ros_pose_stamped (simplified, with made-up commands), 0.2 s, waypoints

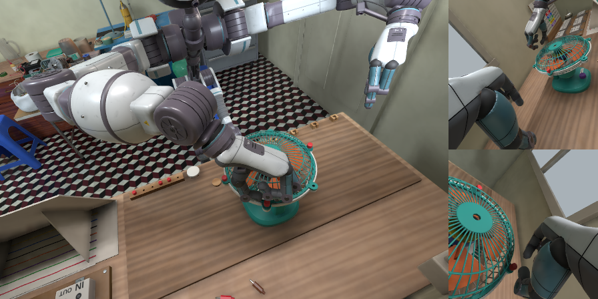R 934 -64 1023, 29 -5 -96, 46 88 9, 8, tips 24 38 133, 26 78 135, 8 54 92. L 782 320 1062, 12 -12 -99, -70 70 -17, 38, tips 22 -18 153, 22 -98 155, 9 -54 92. Base. Camera 1143 -180 1454, -67 14 -73, 35 93 -13
right_pose: {position: {x: 0.9335, y: -0.0638, z: 1.0234}, orientation: {x: 0.240, y: 0.959, z: 0.009, w: 0.149}}
right_gripper: {position: 0.0078}
right_thumb: {thumb_x: 0.0241, thumb_y: 0.0380, thumb_z: 0.1329}
right_index: {index_x: 0.0261, index_y: 0.0785, index_z: 0.1352}
right_middle: {middle_x: 0.0085, middle_y: 0.0538, middle_z: 0.0922}
left_pose: {position: {x: 0.7817, y: 0.3197, z: 1.0618}, orientation: {x: -0.380, y: 0.921, z: -0.079, w: 0.032}}
left_gripper: {position: 0.0381}
left_thumb: {thumb_x: 0.0216, thumb_y: -0.0176, thumb_z: 0.1531}
left_index: {index_x: 0.0215, index_y: -0.0981, index_z: 0.1547}
left_middle: {middle_x: 0.0089, middle_y: -0.0542, middle_z: 0.0924}
base: {forward: 0.0000, left: 0.0000, turn_left: 0.000}

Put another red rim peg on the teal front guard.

right_pose: {position: {x: 0.9335, y: -0.0638, z: 1.0414}, orientation: {x: 0.240, y: 0.959, z: 0.008, w: 0.148}}
right_gripper: {position: 0.0072}
right_thumb: {thumb_x: 0.0245, thumb_y: 0.0384, thumb_z: 0.1329}
right_index: {index_x: 0.0257, index_y: 0.0786, index_z: 0.1351}
right_middle: {middle_x: 0.0084, middle_y: 0.0539, middle_z: 0.0925}
left_pose: {position: {x: 0.7816, y: 0.3198, z: 1.0617}, orientation: {x: -0.380, y: 0.921, z: -0.079, w: 0.032}}
left_gripper: {position: 0.0382}
left_thumb: {thumb_x: 0.0218, thumb_y: -0.0179, thumb_z: 0.1530}
left_index: {index_x: 0.0220, index_y: -0.0981, index_z: 0.1548}
left_middle: {middle_x: 0.0089, middle_y: -0.0542, middle_z: 0.0925}
base: {forward: 0.0000, left: 0.0001, turn_left: 0.000}
